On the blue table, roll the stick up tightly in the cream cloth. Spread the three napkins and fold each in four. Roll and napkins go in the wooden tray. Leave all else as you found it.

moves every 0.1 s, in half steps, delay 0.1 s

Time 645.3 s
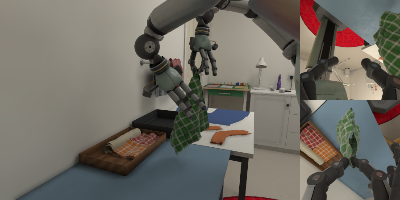C511 R547512473489599493551499414000t500490646i523578645m500507648r477578645e623438513 L527540422556580521469496595041t500530645i523397629m500471646r477398629e538464349

R503496497505516493500 L503536495504472479500
R503496497505516495500 L505536495506472480500
R504498499503516495500 L505534497508474482500
R503496497501516496500e493492477 L506532499511474483500
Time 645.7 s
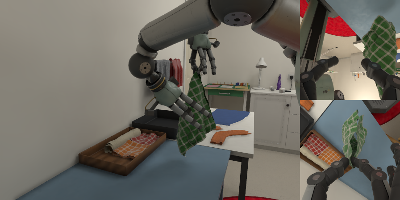C511 R547511473493600497540500408000t500490646i523578645m500507648r477578645e622436508 L527547421562569537450499586041t500530645i523397629m500471646r477398629e536477339

R504498499501516496500 L508532500513472485500
R504496499502516498500e497490478 L511532502516472486500
R505498497502516498500 L511532504516472486500
R504498499502518498500 L511532506516470486500
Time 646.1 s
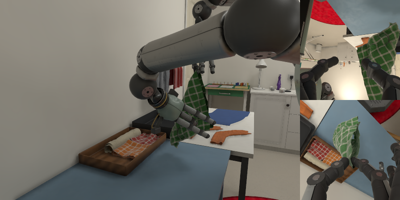C511 R548510472496600499528500404000t500490646i523578645m500507648r477578645e622434504 L529554422559557557433497574041t500530645i523397629m500471646r477398629e540492324

R502498500500516498500e494498481 L512532508516470486500
R504500499499516496500 L514532509516472486500
R504498499501516496500e497494478 L515532511516472486500
R502498500502516498500 L515532511514472487500
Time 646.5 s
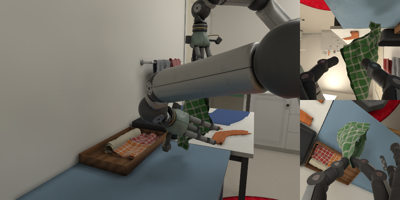C511 R547509472498600499515499401000t500490646i523578645m500507648r477578645e621433501 L531561425550544574418498557041t500530645i523397629m500471646r477398629e547503313

R502500500502514498500e498494480 L516530509514476489500
R504502499500510498500 L512522508510482492500
R504500501500506500500 L509514506507488494500
hold
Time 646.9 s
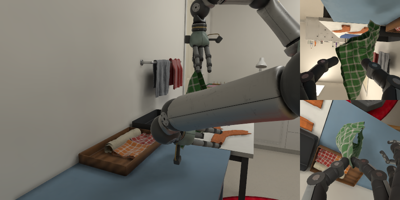C511 R547509471500600500507500400000t500490646i523578645m500507648r477578645e621433499 L533565426542535584411500545041t500530645i523397629m500471646r477398629e551508308

L502504502500498500500
L502502502
hold
hold
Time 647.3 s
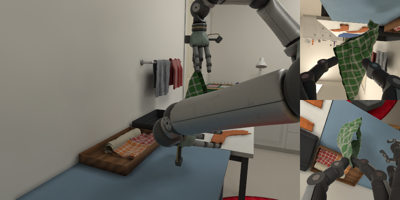C511 R547509472499600500507500400000t500490646i523578645m500507648r477578645e621433499 L533566426541534584410500544041t500530645i523397629m500471646r477398629e552508308

hold
R505502503 L505502503
R505502505 L505502505
hold
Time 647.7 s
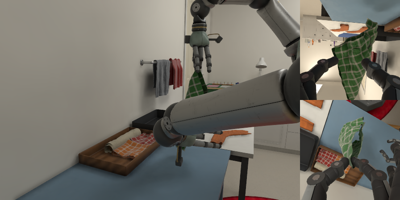C511 R548509472499600500507500400000t500490646i523578645m500507648r477578645e621433499 L533566427541534584410500544041t500530645i523397629m500471646r477398629e551508308

hold
hold
hold
hold
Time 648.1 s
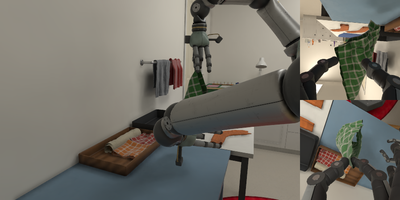C511 R548509472499600500507500400000t500490646i523578645m500507648r477578645e621433499 L533566427541534584410500544041t500530645i523397629m500471646r477398629e551508308

hold
hold
hold
hold
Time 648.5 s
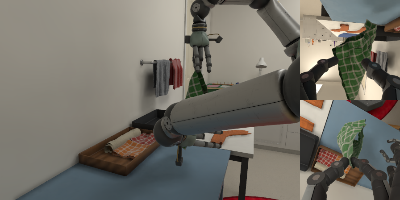C511 R548509472499600500507500400000t500490646i523578645m500507648r477578645e621433499 L533566427541534584410500544041t500530645i523397629m500471646r477398629e551508308

hold
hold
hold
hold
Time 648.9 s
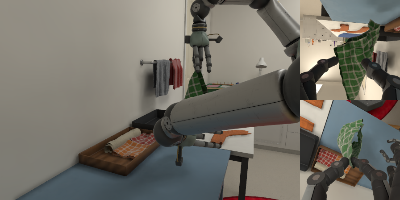C511 R548509472499600500507500400000t500490646i523578645m500507648r477578645e621433499 L533566427541534584410500544041t500530645i523397629m500471646r477398629e551508308

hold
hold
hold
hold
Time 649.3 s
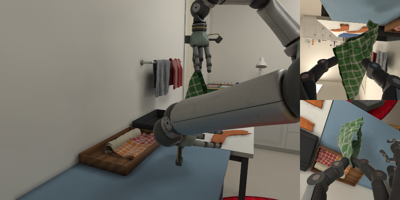C511 R548509472499600500507500400000t500490646i523578645m500507648r477578645e621433499 L533566427541534584410500544041t500530645i523397629m500471646r477398629e551508308

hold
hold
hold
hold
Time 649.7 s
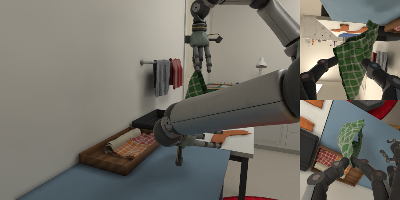C511 R548509472499600500507500400000t500490646i523578645m500507648r477578645e621433499 L533566427541534584410500544041t500530645i523397629m500471646r477398629e551508308

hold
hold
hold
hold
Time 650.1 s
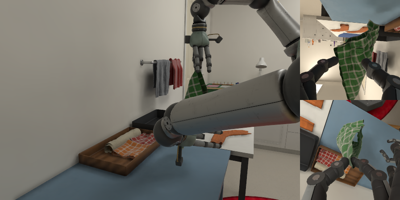C511 R548509472499600500507500400000t500490646i523578645m500507648r477578645e621433499 L533566427541534584410500544041t500530645i523397629m500471646r477398629e551508308

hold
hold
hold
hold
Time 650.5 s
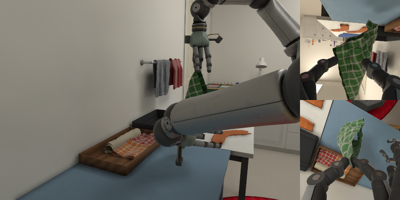C511 R548509472499600500507500400000t500490646i523578645m500507648r477578645e621433499 L533566427541534584410500544041t500530645i523397629m500471646r477398629e551508308

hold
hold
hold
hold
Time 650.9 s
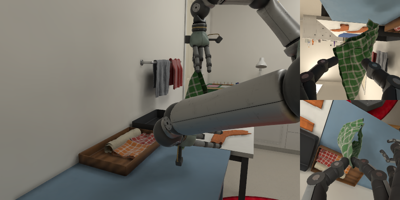C511 R548509472499600500507500400000t500490646i523578645m500507648r477578645e621433499 L533566427541534584410500544041t500530645i523397629m500471646r477398629e551508308

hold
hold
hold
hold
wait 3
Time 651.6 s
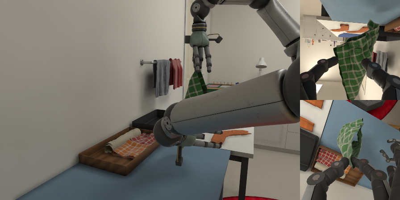C511 R548509472499600500507500400000t500490646i523578645m500507648r477578645e621433499 L533566427541534584410500544041t500530645i523397629m500471646r477398629e551508308

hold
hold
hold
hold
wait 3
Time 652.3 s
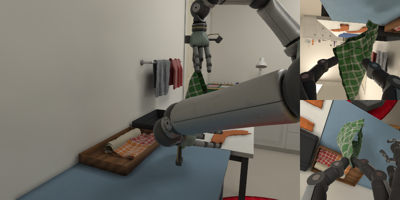C511 R548509472499600500507500400000t500490646i523578645m500507648r477578645e621433499 L533566427541534584410500544041t500530645i523397629m500471646r477398629e551508308

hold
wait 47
Le500510500
Le502518500
Le502524500
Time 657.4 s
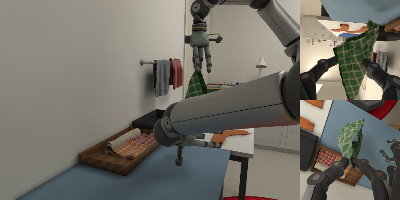C511 R548509472499600500507500400000t500490646i523578645m500507648r477578645e621432499 L533566427541534584410500544041t500530645i523397629m500471646r477398629e552510308

Le502524500
Le504524499
Le506524499
Le504526501
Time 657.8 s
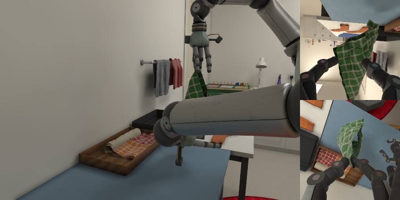C511 R548509472499600500507500400000t500490646i523578645m500507648r477578645e621433499 L533566427541534584410500544041t500530645i523397629m500471646r477398629e553515307

Le503528503
Le503526503
Le503530505
Le503528505
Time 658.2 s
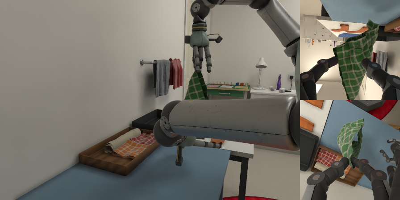C511 R548509472499600500507500400000t500490646i523578645m500507648r477578645e621433499 L533566427541534584410500544041t500530645i523397629m500471646r477398629e555522308

Le504532507
Le504536509
Le504536511
Le505538513
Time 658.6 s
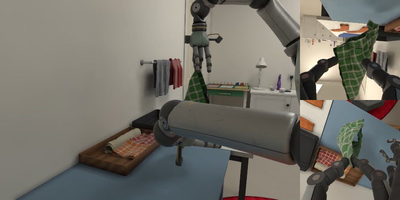C511 R548509472499600500507500400000t500490646i523578645m500507648r477578645e621433499 L533566427541534584410500544041t500530645i523397629m500471646r477398629e556529309

Le505542515
Le504544520
Le505546523
Le505546525
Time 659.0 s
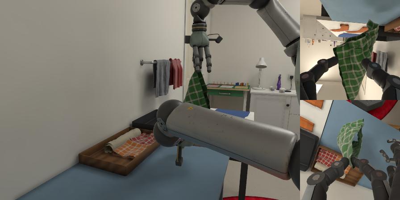C511 R548509472499600500507500400000t500490646i523578645m500507648r477578645e621432499 L533566427541534585410500544041t500530645i523397629m500471646r477398629e559538312

Le506548529
Le505550534
L505502503t500499500m500501500e506550538
L509502504500496500500t500496500m500504500e512532518
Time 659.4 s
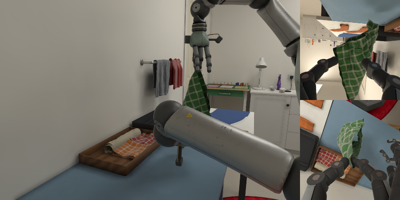C511 R548509472499600500507500400000t500490646i523578645m500507648r477578645e621433499 L533566427541534585410500544041t500530645i523397629m500472646r477398629e561550319

L516502507500488500500t500497499i500501501m500504499e522514489
L525502511498480500500t500499500i500501500m500500501
L532502518500474500500t500498500i500501500m500502500
L538502523500468502500t500497499i500501500m500505499
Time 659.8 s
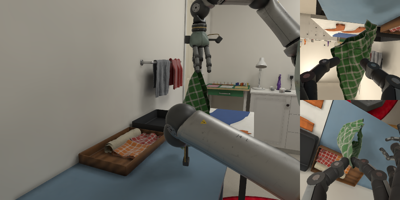C511 R548509472499600500507500400000t500490646i523578645m500507648r477578645e621433499 L537566430529534589405500531036t500528645i523399630m500474647r477398629e570554314

L538504523500468502500t500499500i500498499m500501500
L538506525500468500500t500498500m500503500
L538506527502468500500t500495499i500501501m500507498r500502501
L540506526502468500500t500500501i500501500m500499500r500500499
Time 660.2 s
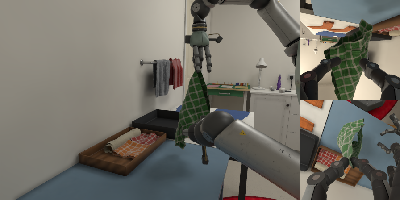C511 R548509472499600500507500400000t500490646i523578645m500507648r477578645e621433499 L545567435506534594400500506029t500525645i523397629m500478646r477398630e586561311

L543506528500470500500m500498500
L543506530500470500500t500502501r500496496
L541508528500472502500t500501500i500499500m500498501r500496496
L536506525500478502500i500499500e564536531
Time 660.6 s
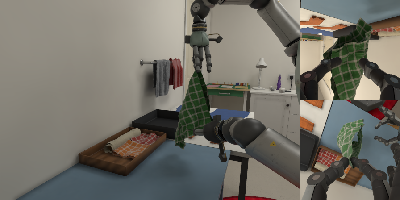C511 R548509472499600500507500400000t500490646i523578645m500507648r477578645e621433499 L553568441485534593401500484031t500526645i523398629m500476646r477401633e601569314

L529506520500482500500e577554563
L514500517500488502500e590572614
L502494512501494504500r500496496e583572650
L501498506500496502500e573556671
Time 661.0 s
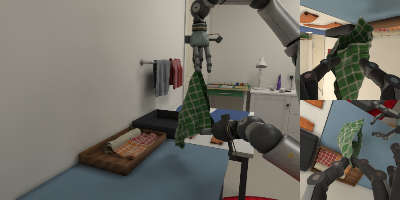C511 R548509472499600500507500400000t500490646i523578645m500507648r477578645e621433499 L555567444475533591403499474032t500526645i523399631m500476647r477402633e621583337

L511510502498498498500i500498498e562534677
L515512503497500497500e538514631
L511506504499500496500r500496496e507504554
L504502501500500498500
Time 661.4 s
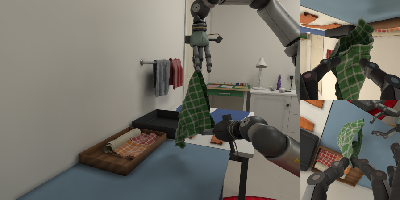C511 R548509473499600500507500400000t500490646i523578645m500507648r477578645e621433499 L557569445474534591404500473032t500526645i523399631m500476647r477402633e632587363

L502502498
hold
Lr500494494
hold
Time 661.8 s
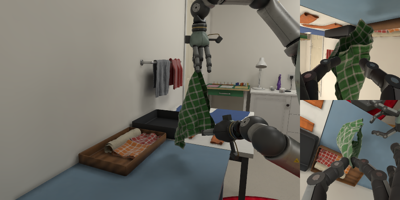C511 R548509472499600500507500400000t500490646i523578645m500507648r477578645e621433499 L557569445475534590404500473032t500526645i523399631m500476647r477402633e631587363

hold
Lr500496496
hold
hold
L505496513
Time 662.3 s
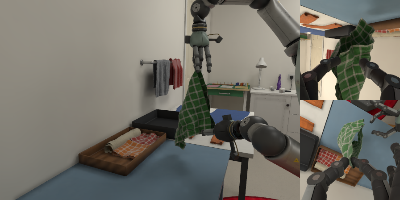C511 R548509472499600500507500400000t500490646i523578645m500507648r477578645e621433499 L557569445475534590404500473032t500526645i523399631m500476647r477401633e631587363

L505492525
L506490527r500496496
L505492525e482504504
L505494523e485502497
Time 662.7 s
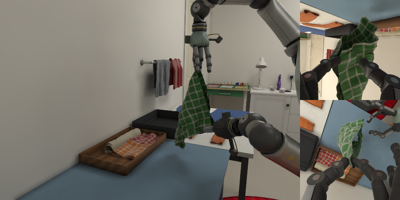C511 R548509472499600500507500400000t500490646i523578645m500507648r477578645e621433499 L558567450475534591404500473032t500526645i523399631m500476647r477402633e629588366

L507498523e487502499
L505500522r500496496e489502498
L502502518e487502497
L497504515e485502495
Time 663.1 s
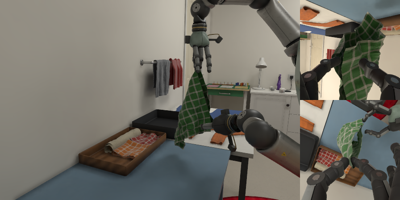C511 R548509472499600500507500400000t500490646i523578645m500507648r477578645e621433499 L558566454475534590404500473032t500526645i523399631m500476647r477402633e628588365

L495504513e480502494
L494506511r500496496e479502490
L491508508e479502488
L493508506e483502485
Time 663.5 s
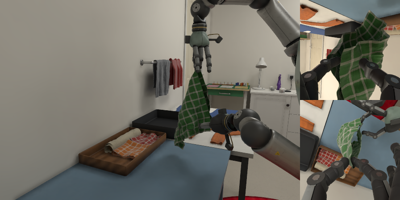C511 R548509472499600500507500400000t500490646i523578645m500507648r477578645e621433499 L557567457475534590404500473032t500526645i523399631m500476647r477402633e625588363

Le485500485
L500504500r500496496
hold
hold
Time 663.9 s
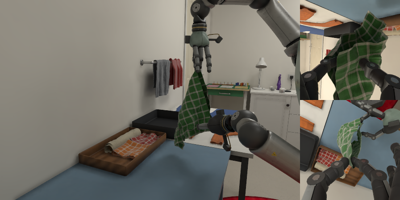C511 R548509472499600500507500400000t500490646i523578645m500507648r477578645e621433499 L555568458475534590404500473032t500526645i523399631m500476647r477402634e624588361

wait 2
L504502499t500499500i500498498m500502500r500495495
L506502499t500495500m500505500
Lm500505500
L504502499t500495500m500505500
